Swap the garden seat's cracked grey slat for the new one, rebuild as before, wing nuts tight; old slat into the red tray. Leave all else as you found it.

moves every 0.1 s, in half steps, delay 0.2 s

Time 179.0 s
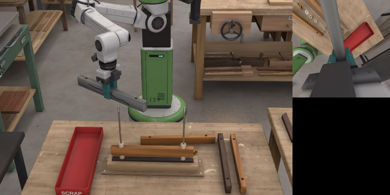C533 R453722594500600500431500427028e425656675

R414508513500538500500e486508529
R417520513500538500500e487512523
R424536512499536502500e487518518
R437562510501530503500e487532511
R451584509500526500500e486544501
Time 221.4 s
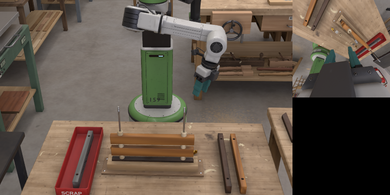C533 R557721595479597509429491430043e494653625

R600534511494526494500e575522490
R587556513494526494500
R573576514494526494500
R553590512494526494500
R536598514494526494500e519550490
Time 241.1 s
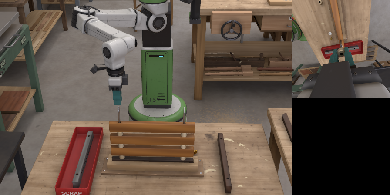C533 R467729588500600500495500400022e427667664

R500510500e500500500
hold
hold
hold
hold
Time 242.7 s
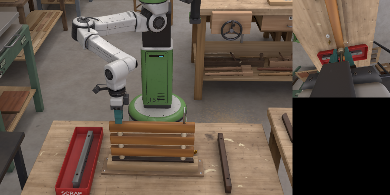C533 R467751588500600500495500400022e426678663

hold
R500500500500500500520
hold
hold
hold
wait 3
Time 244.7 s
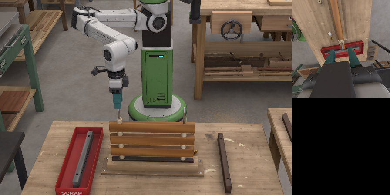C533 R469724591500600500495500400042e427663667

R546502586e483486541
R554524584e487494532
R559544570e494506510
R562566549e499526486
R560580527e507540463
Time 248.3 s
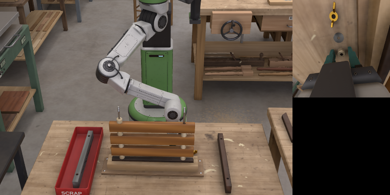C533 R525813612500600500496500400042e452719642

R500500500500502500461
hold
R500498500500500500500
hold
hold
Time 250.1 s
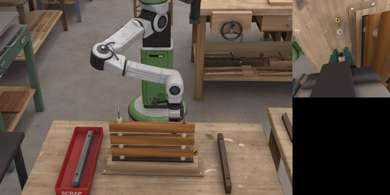C533 R527776612500600500496500400023e448697639

R515394502
R514392503
R513394501
R514394499e513434498
R515398486e517430498
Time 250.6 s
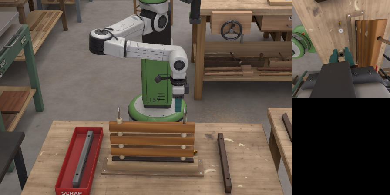C533 R531744613500600500495500400023e449679638

R513404468
R511424444
R508446422
R506472409
R504488408e539500476
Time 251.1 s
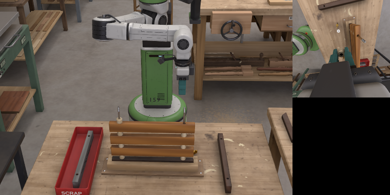C533 R534724599500600501496501400023e455666636

R502498428
R501500454
R498502478
hold
R500500500
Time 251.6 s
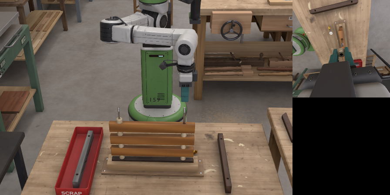C533 R535723585500600500496500400023e462667631

hold
R500502500
R500514500
R502528501
R502534501
R500534500
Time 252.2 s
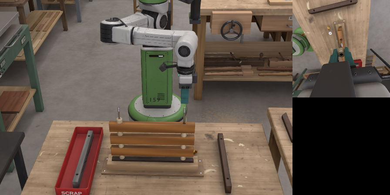C533 R535727585500600500495500400023e462669631

R500526500
R500518500e497504501
hold
R500502500
hold
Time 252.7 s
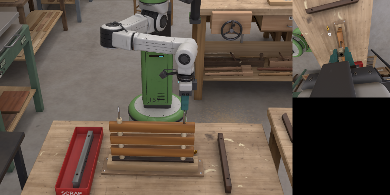C533 R535733585500600500496500400023e462672631

hold
R499512502
R499528502
R500550500
R500564500
R500562500e499532497
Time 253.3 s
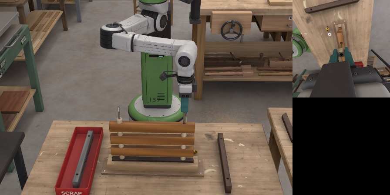C533 R535739585500600500495500400023e461676630

R499548502e501520498
R500532500
R500520500
R500508500
hold
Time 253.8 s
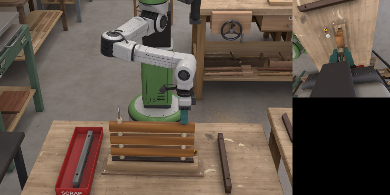C533 R535751585500600500496500400023e462682630

hold
R502500501500500500520
hold
hold
hold
hold
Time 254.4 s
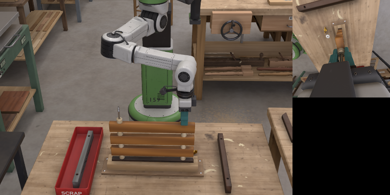C533 R535751585500600500496500400024e462683629

hold
hold
hold
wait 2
R500482500
R500460500
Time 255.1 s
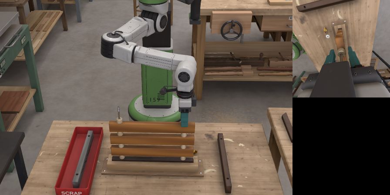C533 R535751585500600500496500400043e462683629

R499432502
R499412502e499446506
R503402502
R510408503500502500500
R531432511500510500500
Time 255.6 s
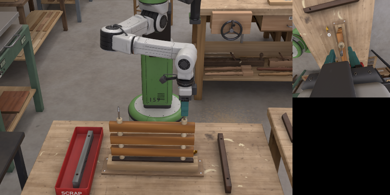C533 R535732585500600500495500400043e462672631

R552456518500520500500e539466488
R569480523500530500500e548474484
R577494526500536500500e555484481
R581506528500536500500e558490480
R580516529500536500500
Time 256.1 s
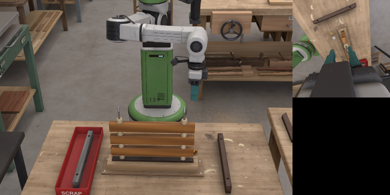C533 R550722590500600500475500403043e472664628

R575530529500538500500
R570540526500538500500
R560554525500538500500
R550566522501538498500e540526486
R536576518501538498500e529530489
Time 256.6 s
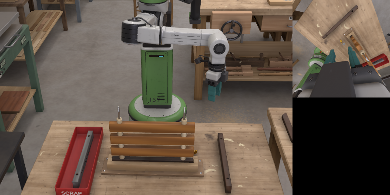C533 R569731598499600500443499418043e487667623

R526578515498536499500
R519582515498536499500
R514584512500538500500
R512586511500538500500e517544494
R511584509500538500500
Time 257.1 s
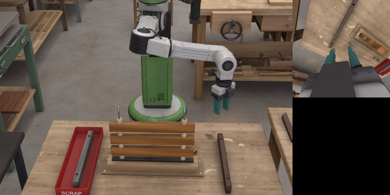C533 R577756602500600500416500446043e494678620

R512584511498538499500
R512584511498536499500
R512584511500536500500e521554500
R513584510501538498500e517552503
R510584510498538499500e516554504
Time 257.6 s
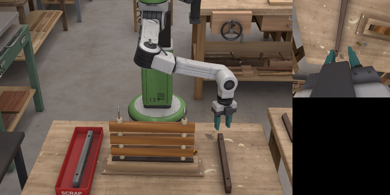C533 R580779605499600500402499479043e499692619

R510580510498534499500e519556506
R509562508500526500500
R506540506500518500500
R502520504500510500500
hold
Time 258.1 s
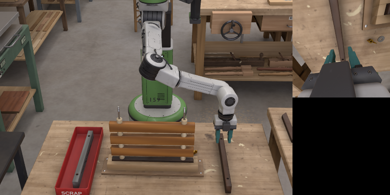C533 R582795607500600500400500503043e503705621

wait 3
R500498500
hold
R500498500
hold
R500498500
hold
R501500498
R499506486
R497512468
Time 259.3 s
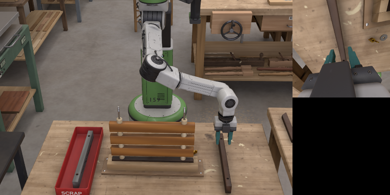C533 R582796607500600500400500504043e504705621

R497526445e517514503
R497540432498502499500e525520505
R496554442e528528507
R497560461
R497552480
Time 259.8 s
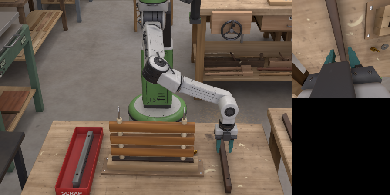C533 R582805593500600500400500505043e509710622

R499534493
R500516500
hold
hold
R500500500500500500460
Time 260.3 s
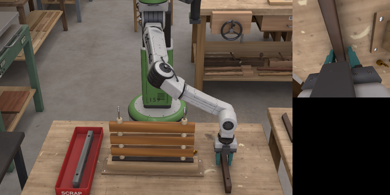C533 R581813591500600499400500505043e512716624

R500500500500500500460
R500498500500500500460
hold
R500498500500500500465
hold
hold
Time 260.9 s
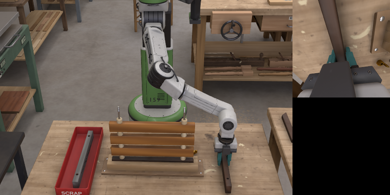C533 R581813591500600499400500505028e512716624

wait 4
R500482500
R500462500
R500432500e483454486
R500408500
R500394500500492500500
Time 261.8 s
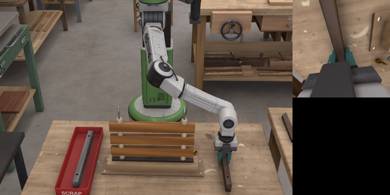C533 R581808591500600499400500505028e509711622

R500392500502484501500e479436488
R500392500500480500500e483434490
R500390500500480500500e483430493
R498390499500480500500e487432495
R500392500502480501500e489438496
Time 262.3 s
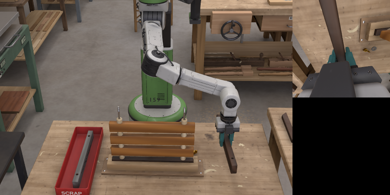C533 R581777591500600499400500492028e503693619

R502392501500482500500e493436501
R500392500500482500500e492440502
R500390500500480500500e495438504
R500392500500480500500
R496396500502482501500
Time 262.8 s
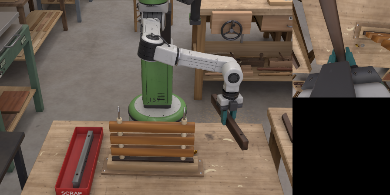C533 R581747591500600499404500473028e501676619

R487394499500480500500
R469412498500478500500e472452512
R446434497500476500500e454464513
R429462496500470500500e435482513
R414482497500466500500e425494515
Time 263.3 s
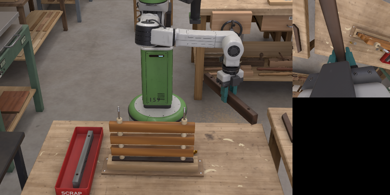C533 R575723590500600500411500454028e494664622

R410494497500464500500e421502517
R410500497500464500500e425506519
R410502497502464501500e427506523
R410502497501464503500e427506527
R410500497499464502500e431510528
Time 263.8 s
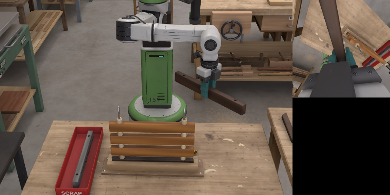C533 R553721589501600500429500429028e473664627

R411500495500464500500e431510532
R411502495500464500500e435510534
R411502498500464500500e435514537
R410500497500464500500e440514537
R410500497502464501500e443514539
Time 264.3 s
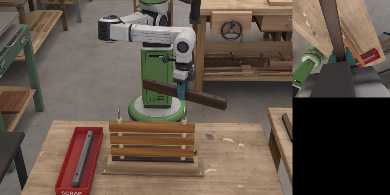C533 R526722588501600500461500408028e454668636

R412502496500464500500e448514539
R417502496500466500500e453514538
R435500497499474502500e468506528
R457498499499482502500
R479498500
